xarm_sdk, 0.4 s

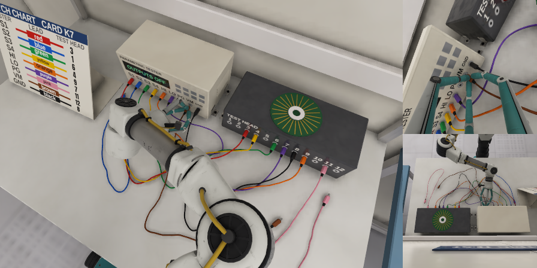R 738 -36 58, 81 -10 -58, -58 7 -81, 6, tips 0 -7 197, 10 4 199, -10 3 199. Base. Camera 386 -288 724, 40 21 -89, 47 -88 0
arm.set_servo_cartesian([737.8, -36.3, 57.7, -125.5, 0.0, -97.0])
arm.set_gripper_position(30)
arm.move_thumb(0.0, -6.6, 197.4)
arm.move_index(10.4, 3.6, 199.2)
arm.move_middle(-10.5, 3.3, 199.2)
base.move(0.0, 0.0, 0.0)

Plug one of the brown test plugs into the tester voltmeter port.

arm.set_servo_cartesian([745.9, -36.7, 56.9, -125.4, 0.1, -96.9])
arm.set_gripper_position(0)
arm.move_thumb(0.0, 0.6, 194.9)
arm.move_index(-6.6, -3.9, 192.8)
arm.move_middle(6.9, -4.0, 192.2)
base.move(0.1, 0.1, 0.0)
